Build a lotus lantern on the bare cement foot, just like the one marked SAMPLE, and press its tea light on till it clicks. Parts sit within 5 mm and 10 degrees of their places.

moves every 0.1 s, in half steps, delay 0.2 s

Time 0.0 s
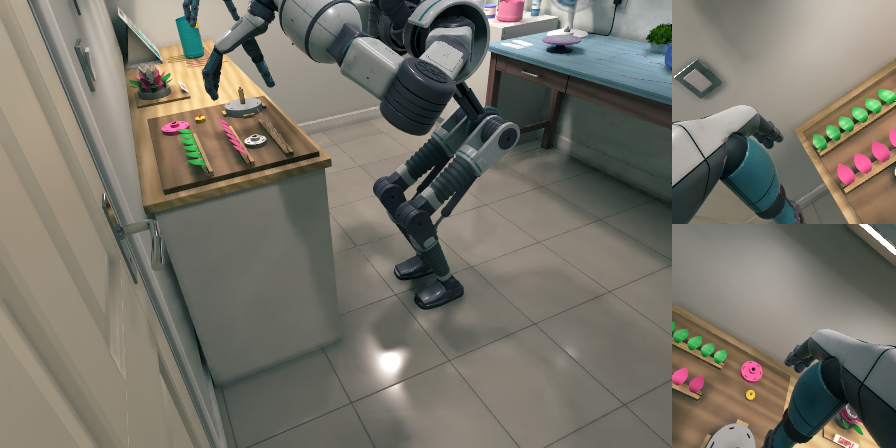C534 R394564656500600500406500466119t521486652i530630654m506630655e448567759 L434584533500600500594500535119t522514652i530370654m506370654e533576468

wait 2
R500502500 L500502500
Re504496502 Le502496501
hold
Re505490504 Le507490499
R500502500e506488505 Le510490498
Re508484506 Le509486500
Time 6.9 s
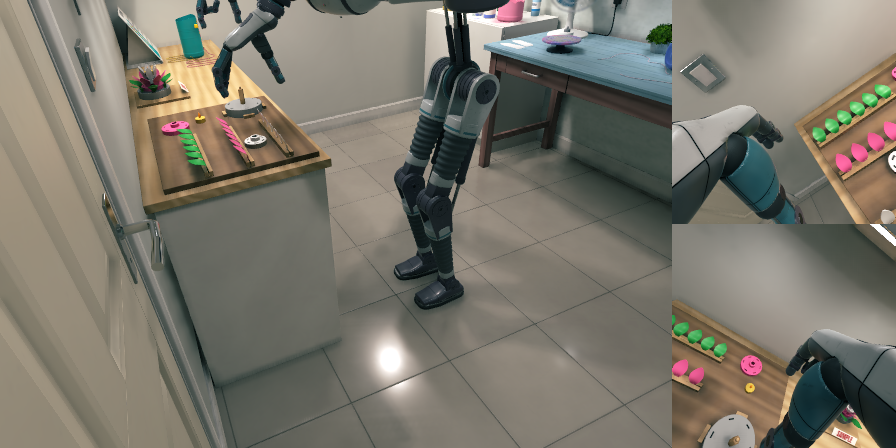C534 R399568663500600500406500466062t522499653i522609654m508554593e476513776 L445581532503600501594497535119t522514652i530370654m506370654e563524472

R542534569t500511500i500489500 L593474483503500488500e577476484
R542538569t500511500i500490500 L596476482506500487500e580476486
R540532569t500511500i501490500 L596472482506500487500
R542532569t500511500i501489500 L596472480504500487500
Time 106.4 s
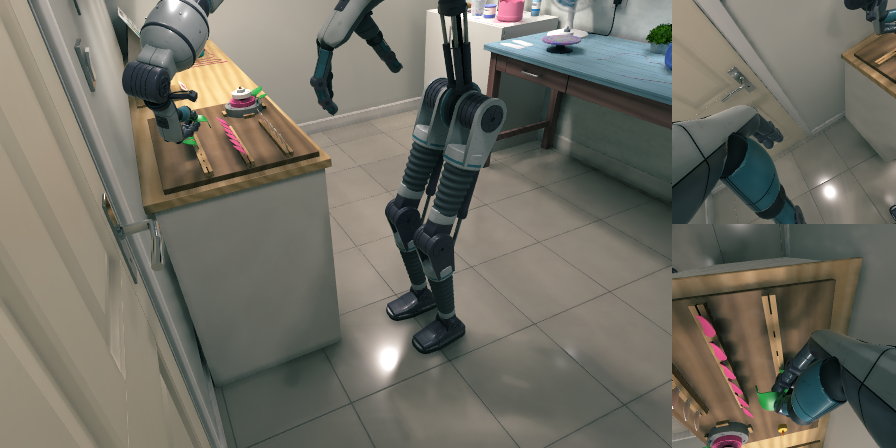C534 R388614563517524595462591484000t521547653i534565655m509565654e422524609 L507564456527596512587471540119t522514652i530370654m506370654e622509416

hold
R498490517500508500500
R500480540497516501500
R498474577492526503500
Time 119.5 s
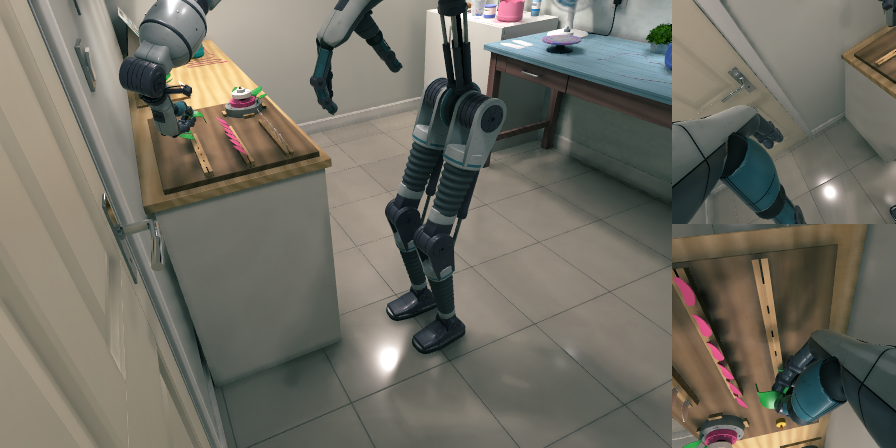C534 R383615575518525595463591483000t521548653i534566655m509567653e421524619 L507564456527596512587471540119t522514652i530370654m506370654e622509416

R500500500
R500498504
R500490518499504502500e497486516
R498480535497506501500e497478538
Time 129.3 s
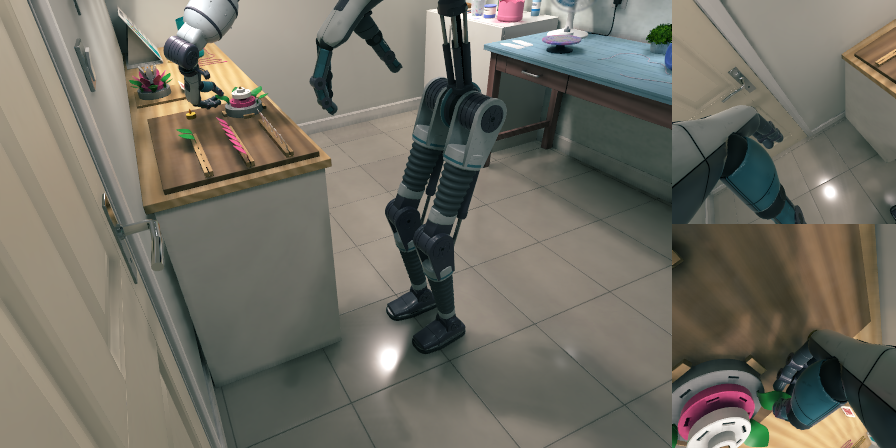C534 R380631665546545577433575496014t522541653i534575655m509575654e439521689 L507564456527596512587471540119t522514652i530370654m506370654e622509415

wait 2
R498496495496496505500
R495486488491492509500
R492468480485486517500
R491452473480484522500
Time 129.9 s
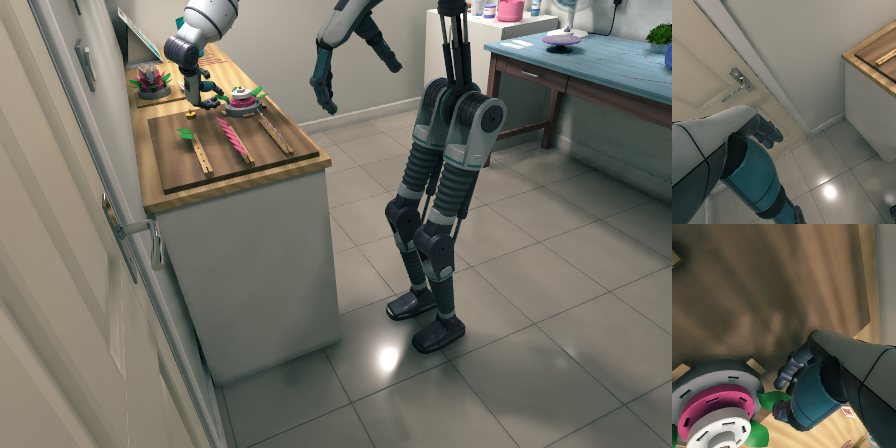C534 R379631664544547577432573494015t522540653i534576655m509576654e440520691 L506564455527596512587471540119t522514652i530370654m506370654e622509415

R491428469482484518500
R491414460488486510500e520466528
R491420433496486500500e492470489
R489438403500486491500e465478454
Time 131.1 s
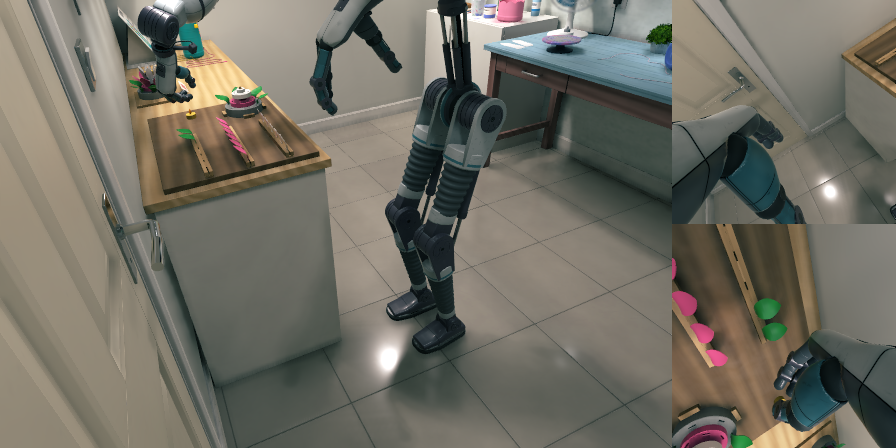C534 R371608609518553583444575464015t522540653i534576655m509576654e425513660 L507564456527596512587471540119t522514652i530370654m506370654e622509415

R490526379507482490500
R491550400506484492500
R495582437503490495500
R497600470501494498500e502558441
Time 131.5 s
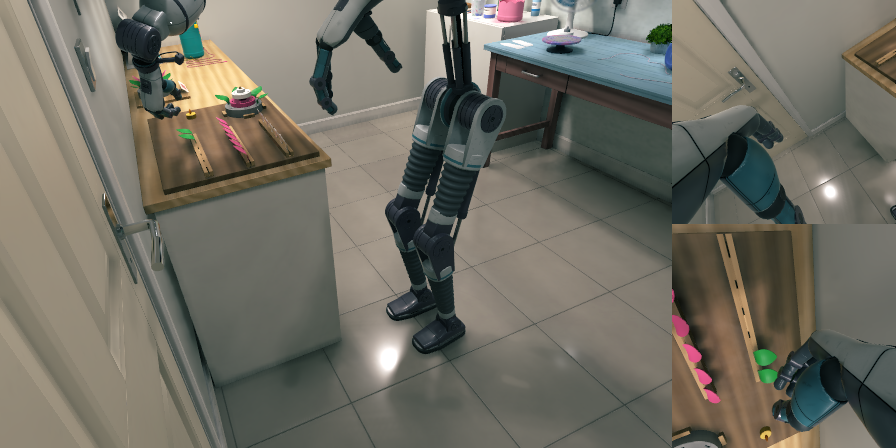C534 R368611583511548587456581461015t522540653i534576655m509576654e421518634 L507564455527596512587471540119t522514652i530370654m506370654e622509415

R497588492
R498562499
R498530504
hold
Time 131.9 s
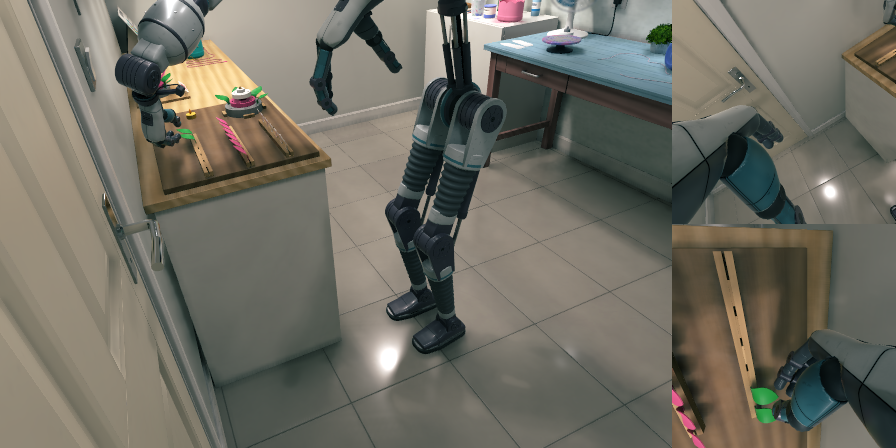C534 R368629576509546588459583461015t522540653i534576655m509576654e421529624 L506564455527596512587471540119t522514652i530370654m506370654e622509416

hold
hold
R500504504504500497500
R502506510511502496500
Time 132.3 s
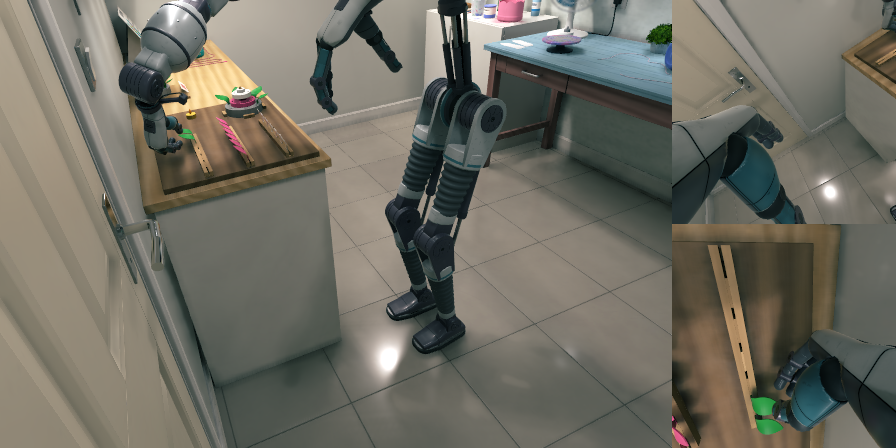C534 R368631576508547588459582460015t522540653i534576655m509576654e422529624 L507564455527596512587471540119t522514652i530370654m506370654e622509416

R503512517518506495500
R501514521521508493500
R502514523524508492500
R504514520523506494500
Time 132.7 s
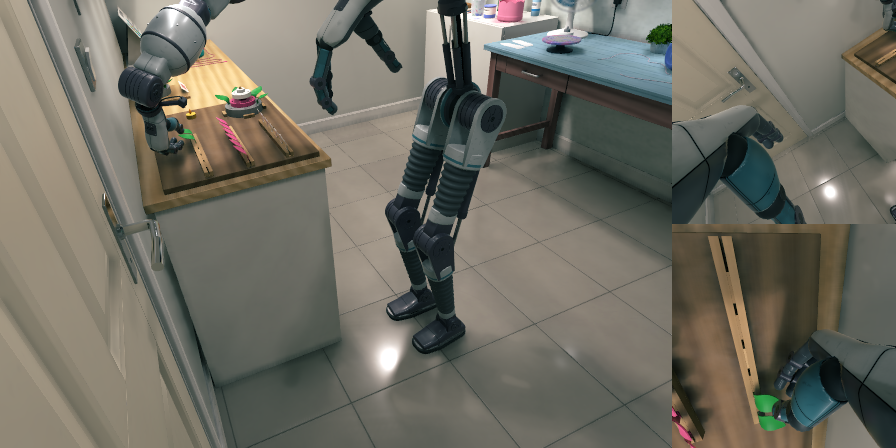C534 R368633579512539591460586469015t522540653i534576655m509576654e422533619 L507564456527596512587471540119t522514652i530370654m506370654e622509415

R504510515517504497500
R502506510510504498500
R500502504505502498500
R501502503
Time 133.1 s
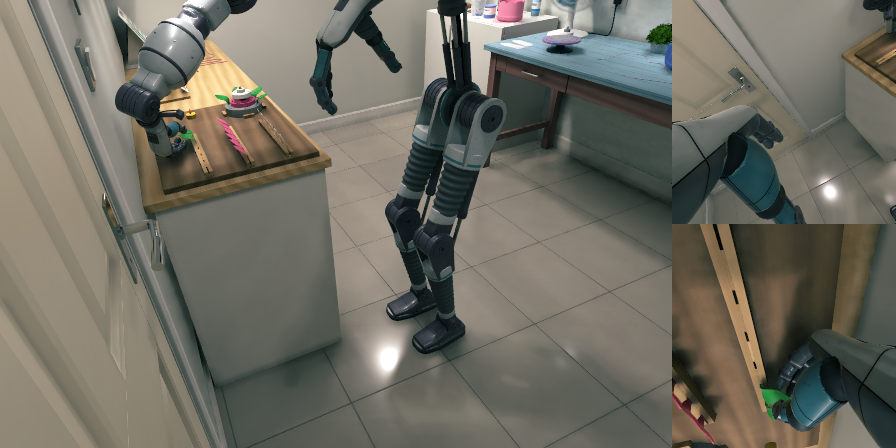C534 R369634583518525595463591483015t522540653i534576655m509576654e424537612 L506564455527596512587471540119t522514652i530370654m506370654e622509415

hold
Rt500502500i500498500m500499500
Rt500506500i500495500m500496500
Ri500494500m500496500
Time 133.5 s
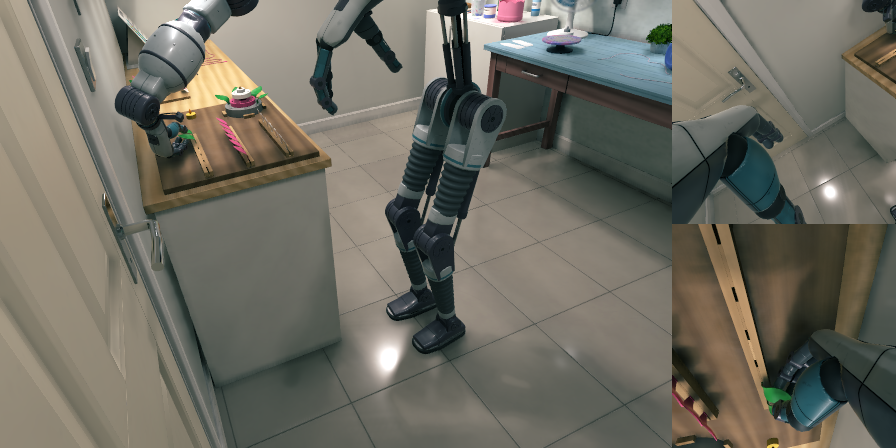C534 R369635583518524595463592484015t522540653i534576655m509576654e424538611 L507564455527596512587471540119t522514652i530370654m506370654e622509415

Rt499505500i500494500m500495500
Rt499505500i500494500m500495500
Rt500505500i500494500m500495500
Rt500500499i500499499m500495500
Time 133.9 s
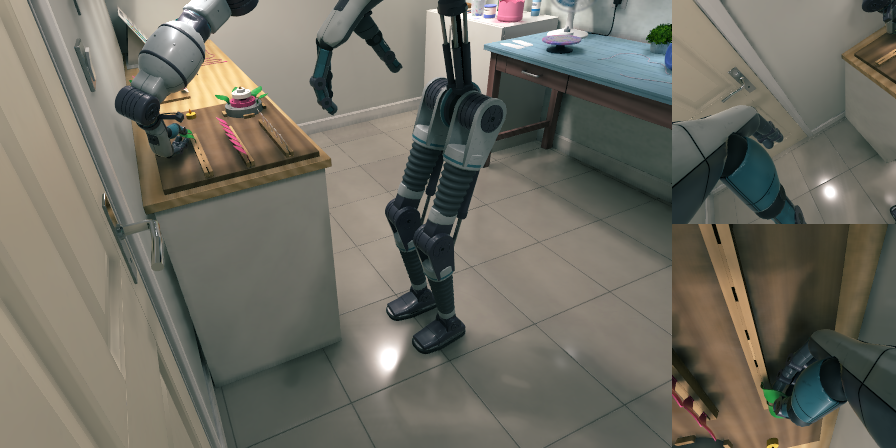C534 R369635583518524595463592484004t521546653i534569655m509571654e424538611 L507564456527596512587471540119t522514652i530370654m506370654e622509415

Rt500503499i499497499m500500499
Rt501507498i499495498m500500499
R500500500t501509498
Rt501507498m500499500
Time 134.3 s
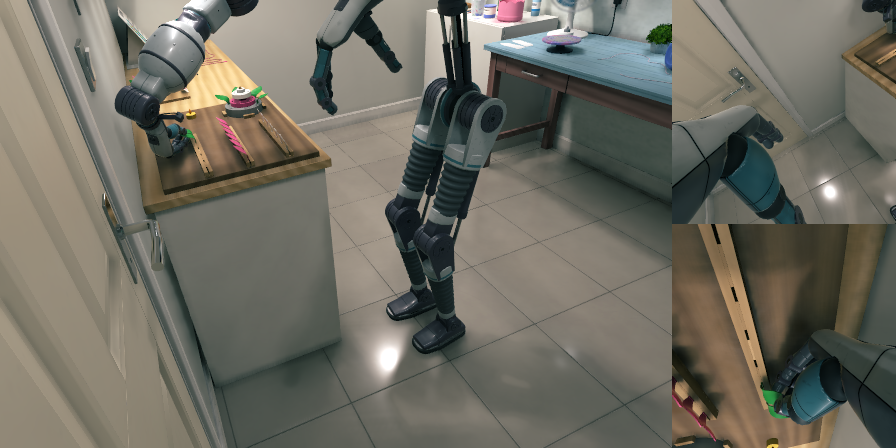C534 R369635583518524595463592484000t521547653i534568655m509567654e424538611 L507564455527596512587471540119t522514652i530370654m506370654e622509415

hold
hold
R502496501
R500492500
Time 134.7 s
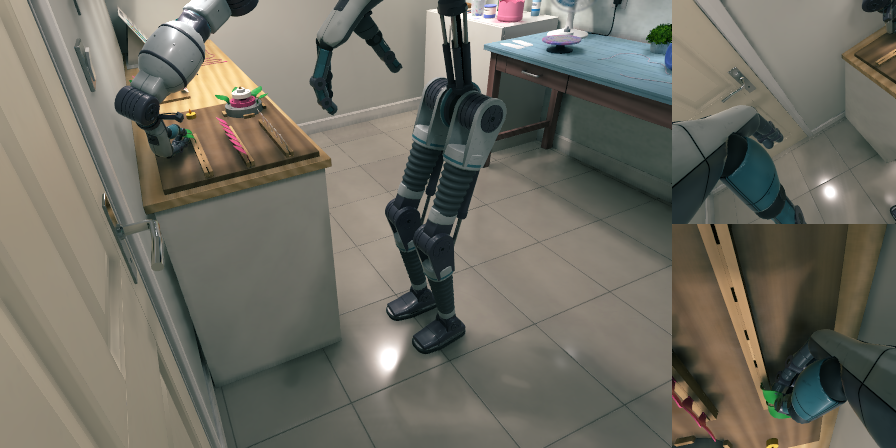C534 R369635583518524595463592484000t521549653i535568655m509568654e424538611 L507564455527596512587471540119t522514652i530370654m506370654e622509416

R500484500
R500478500
R502460501e491468513
R505444503e489456522
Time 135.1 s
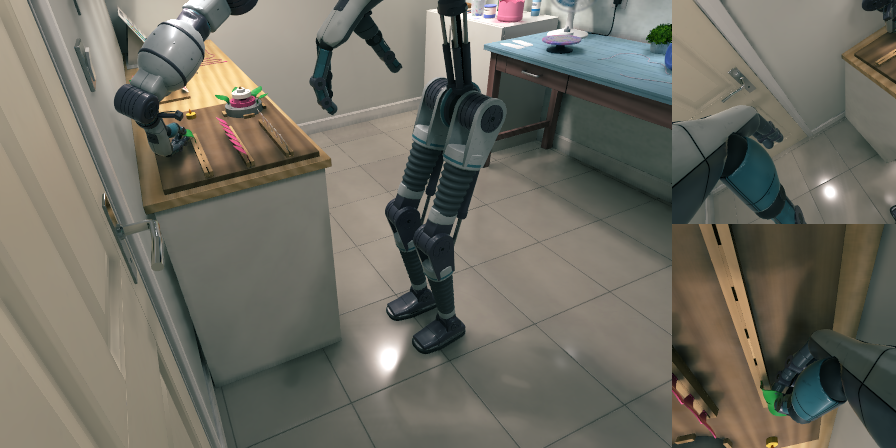C534 R369632583518524595463592484000t521549653i535568655m509568654e424536613 L507564455527596512587471540119t522514652i530370654m506370654e622509416

R520432510m499497499e488448543
R539436517e490450557
R544450519
R537462516
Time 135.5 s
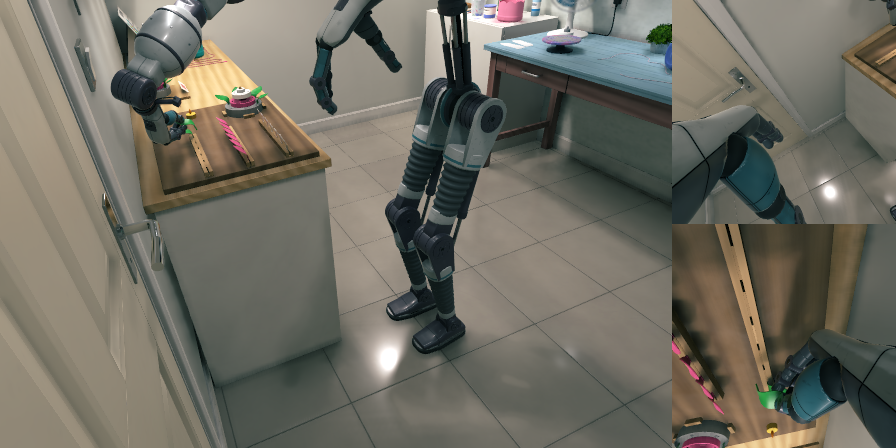C534 R372621584518524595463592484000t521549653i534567655m509568654e421526621 L506564455527596512587471540119t522514652i530370654m506370654e622509416

R522482509
hold
hold
hold
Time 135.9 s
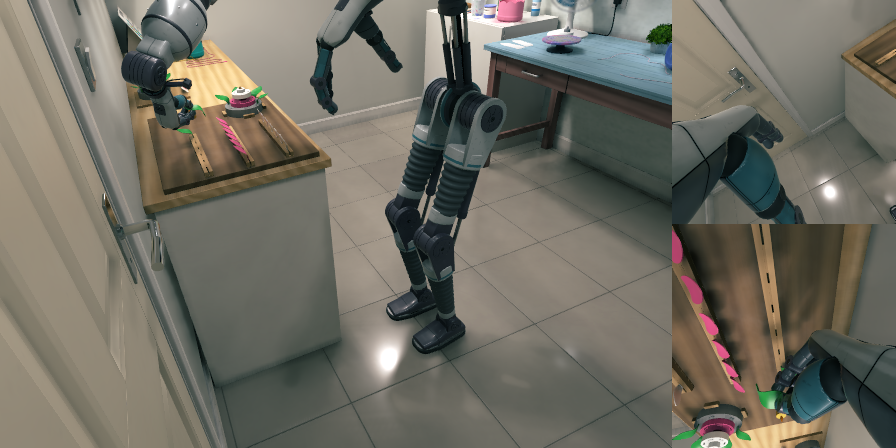C534 R378614587518524595463592484000t521549653i534567655m509568654e421522627 L507564456527596512587471540119t522514652i530370654m506370654e622509416

R503488513497498501500
R508476533495492502500
R513468564489484504500
R520470590483476503500e514450636
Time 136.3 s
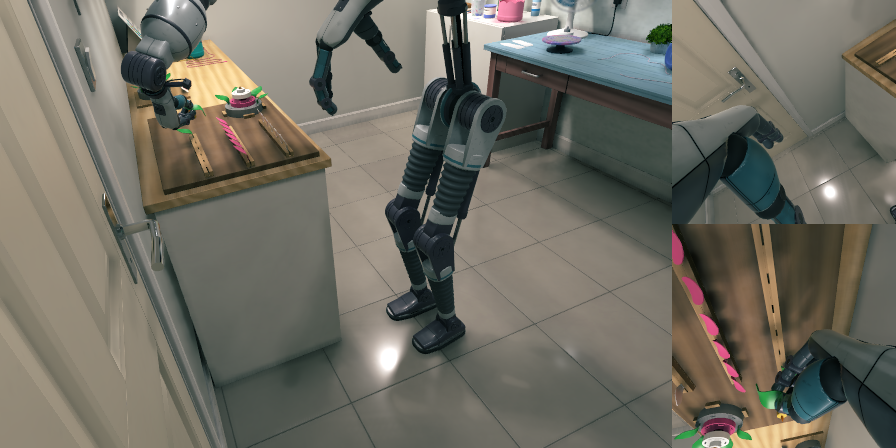C534 R378613588517525595463591483000t521549653i534567655m509568654e421520632 L506564455527596512587471540119t522514652i530370654m506370654e622509416

R527478613479472503500e528452665
R529488623477468502500e546464679
R530496626478468500500e562476678
R528496625478468500500e577484674
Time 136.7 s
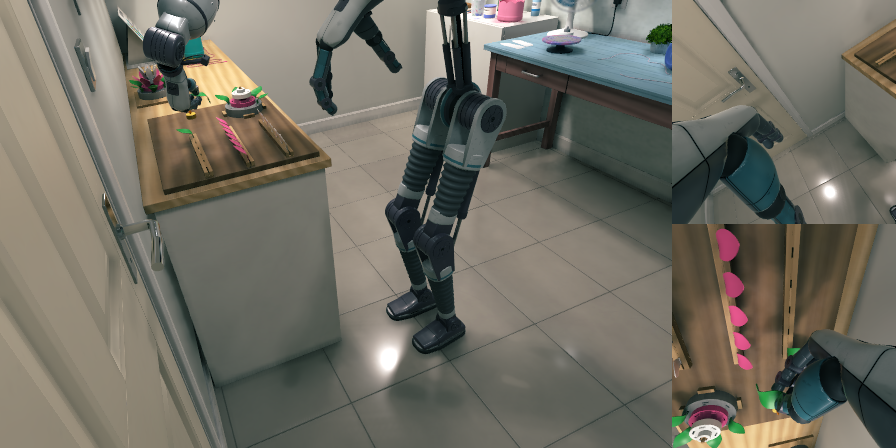C534 R382608608499537593465587465000t521549653i534567655m509568654e426511664 L507564455527596512587471540119t522514652i530370654m506370654e622509416

R527498622477468497500e593492668
R526508620478470496500e602502655
R520526599481476497500e589508617
R517550575487482498500
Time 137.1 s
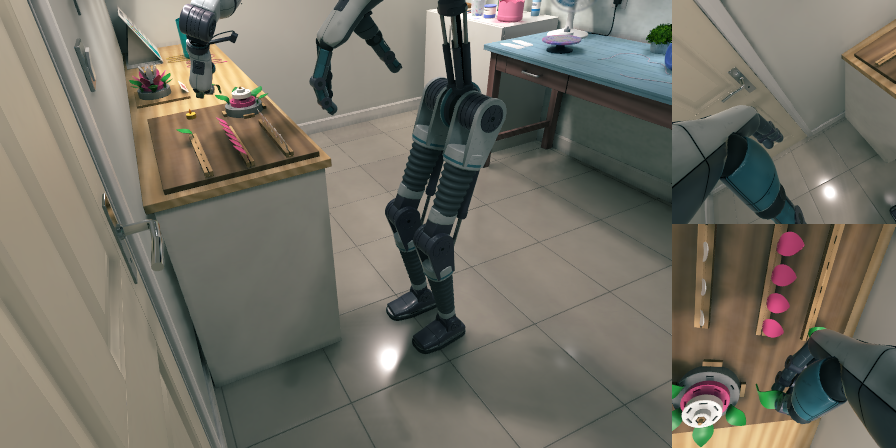C534 R387609633478552583477580444000t521549653i534567655m509568654e445509699 L507564455527596512587471540119t522514652i530370654m506370654e622509416

R508554542494488499500
R501548516496494498500
R497528501
R500512500
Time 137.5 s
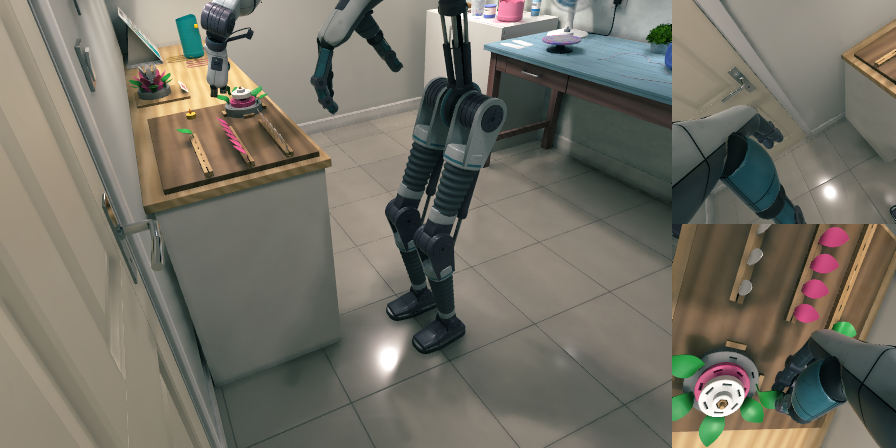C534 R390618646469559575485575435000t521549653i534567655m509568654e453512709 L507564456527596512587471540119t522514652i530370654m506370654e622509416

hold
hold
hold
R498500499
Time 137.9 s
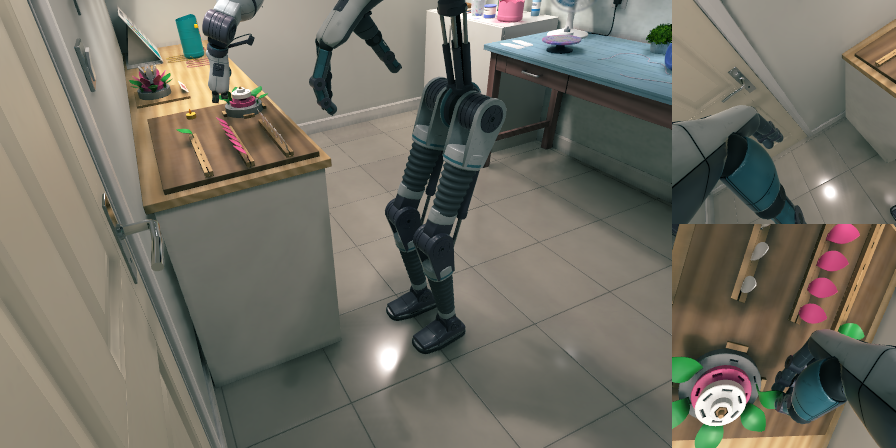C534 R389621646469559574486574435000t521549653i534567655m509568654e453512709 L507564455527596512587471540119t522514652i530370654m506370654e622509415

hold
R497498496
R498498499m500497498
hold
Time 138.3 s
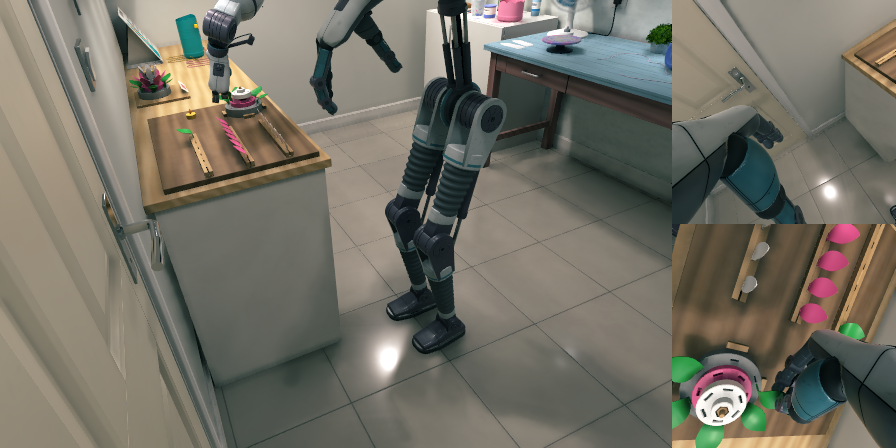C534 R389621646469559574486574435000t521549653i534567655m509568654e453512708 L506564455527596512587471540119t522514652i530370654m506370654e622509415

hold
hold
R500512500500502500500
R498522499502504501500
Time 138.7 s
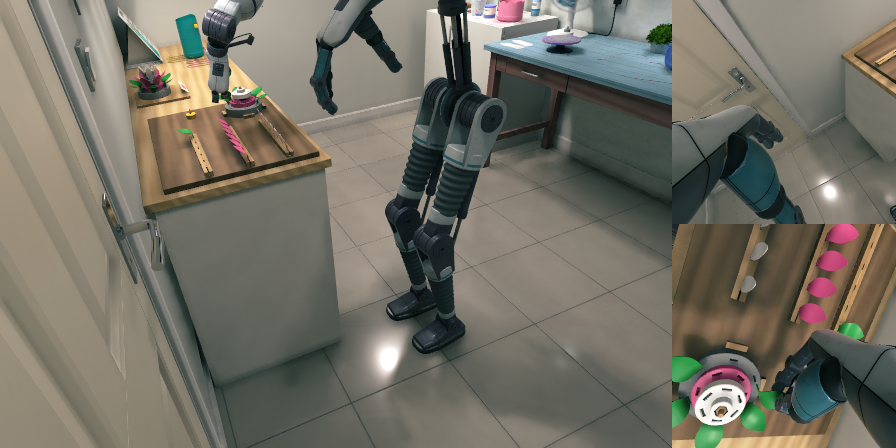C534 R389621646469559574486574435000t521549653i534567655m509568654e453512708 L507564456527596512587471540119t522514652i530370654m506370654e622509415

R500526500
R501522498
R503516499
R500510500
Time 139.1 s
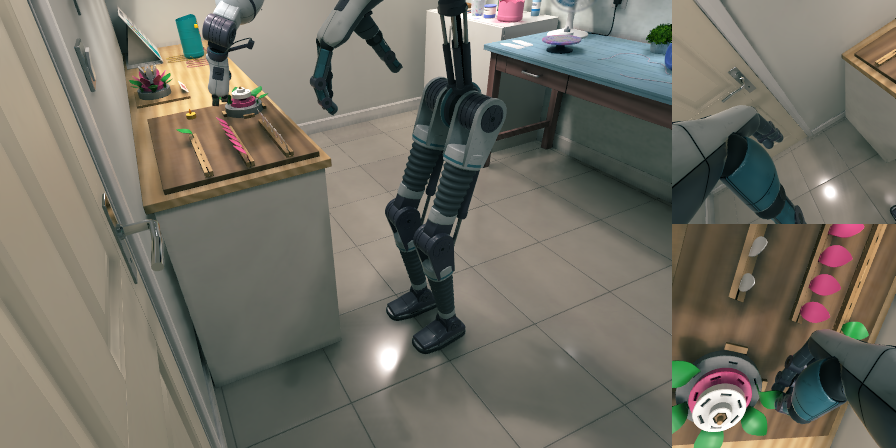C534 R389625646470558575484575436000t521549653i534567655m509568654e451514706 L506564455527596512587471540119t522514652i530370654m506370654e622509415

R499508502
R496506503
R496506503
R496506503
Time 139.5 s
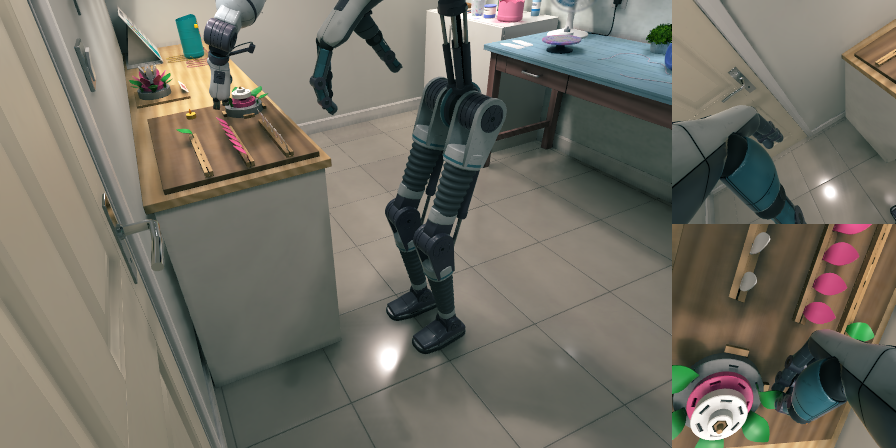C534 R389627646470558575484575436000t521549653i534567655m509568654e451515706 L507564456527596512587471540119t522514652i530370654m506370654e622509415

R503508499505500507500
R507510495511500514500e485502481
R512514490514500518500
R511516492514500518500
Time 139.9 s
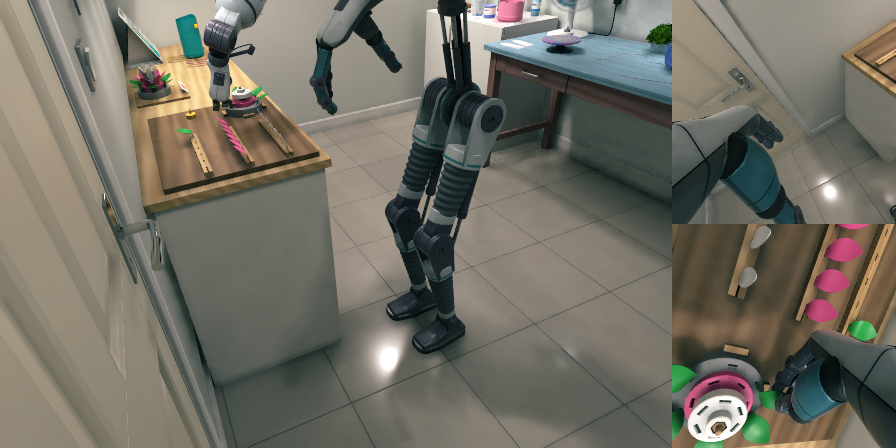C534 R389628646468556577482576437000t521549653i534566655m509568654e449515704 L507564456527596512587471540119t522514652i530370654m506370654e622509415

R510516494510500512500
R506512496507500508500
hold
hold
